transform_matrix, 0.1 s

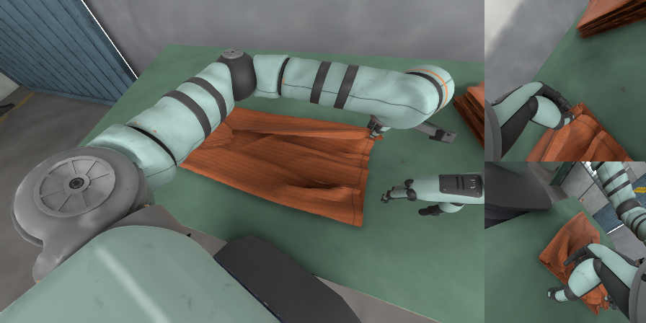R 405 -98 83, 0 0 -100, -22 97 0, 32, tips 13 8 104, 13 70 105, 5 37 62. L 563 6 62, -5 0 -100, -99 -15 5, 1, tips 13 -35 102, 17 -48 104, 3 -48 104. Base. Head 38 50. Camera 165 47 469, 32 40 -86, 60 -79 -14
right matrix: -0.974 -0.225 -0.003 0.405 -0.225 0.974 0.002 -0.098 0.002 0.002 -1.000 0.083; gripper: 0.032; thumb: 0.013 0.008 0.104; index: 0.013 0.070 0.105; middle: 0.005 0.037 0.062
left matrix: 0.146 -0.988 -0.053 0.563 -0.989 -0.146 -0.001 0.006 -0.007 0.052 -0.999 0.062; gripper: 0.001; thumb: 0.013 -0.035 0.102; index: 0.017 -0.048 0.104; middle: 0.003 -0.048 0.104
base: 0.000 0.000 0.000
head: 0.664 0.873

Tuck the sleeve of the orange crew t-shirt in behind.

right matrix: -0.974 -0.225 -0.003 0.405 -0.225 0.974 0.001 -0.098 0.002 0.002 -1.000 0.083; gripper: 0.033; index: 0.013 0.071 0.105
left matrix: 0.147 -0.988 -0.051 0.573 -0.989 -0.147 -0.001 0.009 -0.007 0.051 -0.999 0.069; gripper: 0.000; thumb: 0.014 -0.042 0.100; index: 0.017 -0.043 0.102; middle: 0.004 -0.047 0.103
